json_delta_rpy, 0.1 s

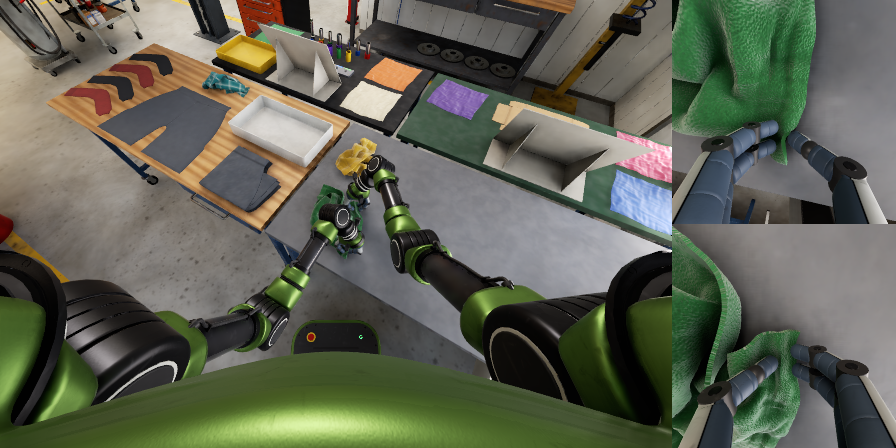R 626 -85 819, 0 0 -100, 22 -98 0, 14, tips 0 -15 146, 12 16 146, -12 15 146. L 433 -46 819, 4 6 -100, -41 -91 -7, 11, tips 0 13 146, 12 -15 147, -12 -15 146. Base. Head 0 62. Camera 97 0 1667, 47 0 -88, 0 -100 0

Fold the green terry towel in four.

{"right": {"position": {"x": -0.3, "y": 1.8, "z": 0.3}, "grip": 0.05, "thumb": {"thumb_x": 0.0, "thumb_y": 1.8, "thumb_z": -0.2}, "index": {"index_x": 0.0, "index_y": -2.6, "index_z": -0.6}, "middle": {"middle_x": 0.0, "middle_y": -2.7, "middle_z": -0.6}}, "left": {"position": {"x": 0.6, "y": 1.3, "z": 0.0}, "grip": 0.02, "thumb": {"thumb_x": 0.0, "thumb_y": -1.7, "thumb_z": 0.0}, "index": {"index_x": 0.0, "index_y": 2.2, "index_z": -0.2}, "middle": {"middle_x": 0.0, "middle_y": 2.2, "middle_z": -0.1}}}
